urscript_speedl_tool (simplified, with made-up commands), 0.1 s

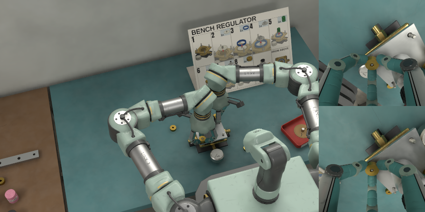R 115 1440 1060, 0 100 0, -81 0 -58, 20, tips 0 -18 145, 16 9 145, -15 9 145. L 56 1439 959, 0 100 0, -9 0 100, 19, tips 0 18 146, 15 -8 146, -16 -9 145. Base. Camera 1523, -6 79 61, 100 7 0

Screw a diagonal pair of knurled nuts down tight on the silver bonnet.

right: speedl(in_tool([0.001, 0.003, 0.004, 0.03, -0.01, -1.94]), a=5)
right: rq_move(215)
right: set_thumb([0.000, -0.022, 0.001])
right: set_index([0.017, 0.008, 0.001])
right: set_middle([-0.012, 0.002, 0.001])
left: speedl(in_tool([0.002, -0.005, 0.002, 0.01, 0.00, -1.93]), a=5)
left: rq_move(216)
left: set_thumb([0.000, 0.015, 0.003])
left: set_index([0.015, -0.010, 0.003])
left: set_middle([-0.016, -0.006, 0.002])
set_base([0.000, 0.000, 0.00])
